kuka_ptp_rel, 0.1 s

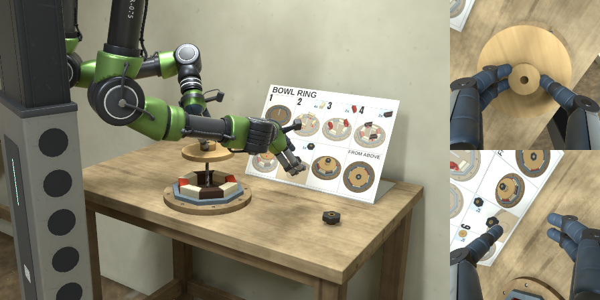R joints 10 -19 96 88 -45 46, 502 -190 130, 74 8 -66, -36 -80 -49, 61, tips 0 -40 145, 12 38 147, -12 38 147. L joints -29 -14 113 42 -94 74, 335 -13 159, 22 -19 -96, -69 -72 -1, 36, tips 0 27 145, 12 -25 146, -12 -27 146. Torso joints 807. Base. Camera -436 -1231 600, 54 79 -31, 83 -56 0

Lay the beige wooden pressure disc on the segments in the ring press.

R: PTP_REL {A1 2.55, A2 3.57, A3 -0.91, A4 -7.30, A5 -6.74, A6 5.74}
R: GRIP(61.0)
L: PTP_REL {A1 -0.21, A2 0.01, A3 -0.02, A4 -0.03, A5 0.15, A6 0.14}
L: GRIP(20.7)
